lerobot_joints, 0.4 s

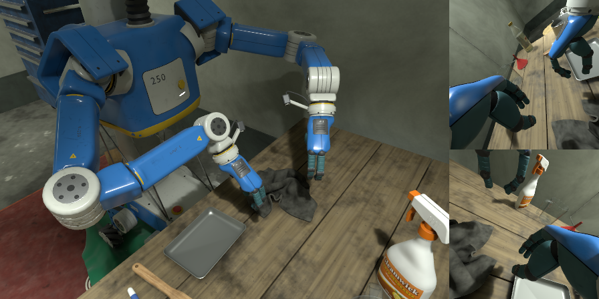R joints 49 50 -61 128 35 -89 99, 485 -81 112, -5 21 -98, 96 -26 -11, 27, tips 15 26 125, 21 68 125, 4 68 125. L joints 66 48 -60 96 80 -57 0, 597 29 184, 0 0 -100, -51 86 0, 27, tips 15 -26 124, 21 -68 125, 4 -68 125. Torso joints 350. Base. Camera 809 -556 685, -53 62 -58, 79 61 -6
{"right_j1.pos": 48.9, "right_j2.pos": 50.2, "right_j3.pos": -60.7, "right_j4.pos": 127.8, "right_j5.pos": 34.7, "right_j6.pos": -89.3, "right_j7.pos": 99.4, "right_grip.pos": 28, "right_thumb_x.pos": 15.2, "right_thumb_y.pos": 25.9, "right_thumb_z.pos": 124.7, "right_index_x.pos": 21.1, "right_index_y.pos": 67.8, "right_index_z.pos": 125.3, "right_middle_x.pos": 4.2, "right_middle_y.pos": 68.0, "right_middle_z.pos": 125.4, "left_j1.pos": 66.2, "left_j2.pos": 47.6, "left_j3.pos": -59.6, "left_j4.pos": 96.4, "left_j5.pos": 79.5, "left_j6.pos": -57.1, "left_j7.pos": -0.2, "left_grip.pos": 28, "left_thumb_x.pos": 14.8, "left_thumb_y.pos": -26.1, "left_thumb_z.pos": 124.2, "left_index_x.pos": 21.0, "left_index_y.pos": -67.6, "left_index_z.pos": 125.3, "left_middle_x.pos": 4.2, "left_middle_y.pos": -67.7, "left_middle_z.pos": 125.4, "t1.pos": 349.5, "forward.pos": 0.0, "left.pos": 0.0, "turn_left.pos": 0.0}

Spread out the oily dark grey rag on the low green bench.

{"right_j1.pos": 59.2, "right_j2.pos": 42.6, "right_j3.pos": -69.0, "right_j4.pos": 126.0, "right_j5.pos": 34.0, "right_j6.pos": -95.5, "right_j7.pos": 97.3, "right_grip.pos": 28, "right_thumb_x.pos": 15.4, "right_thumb_y.pos": 25.9, "right_thumb_z.pos": 124.8, "right_index_x.pos": 21.0, "right_index_y.pos": 68.0, "right_index_z.pos": 125.3, "right_middle_x.pos": 4.2, "right_middle_y.pos": 68.0, "right_middle_z.pos": 124.8, "left_j1.pos": 66.2, "left_j2.pos": 47.7, "left_j3.pos": -59.6, "left_j4.pos": 96.5, "left_j5.pos": 79.5, "left_j6.pos": -57.2, "left_j7.pos": -0.2, "left_grip.pos": 28, "left_thumb_x.pos": 14.9, "left_thumb_y.pos": -25.7, "left_thumb_z.pos": 124.3, "left_index_x.pos": 21.0, "left_index_y.pos": -67.8, "left_index_z.pos": 125.3, "left_middle_x.pos": 4.3, "left_middle_y.pos": -68.0, "left_middle_z.pos": 125.5, "t1.pos": 349.1, "forward.pos": 0.0, "left.pos": 0.1, "turn_left.pos": 0.0}
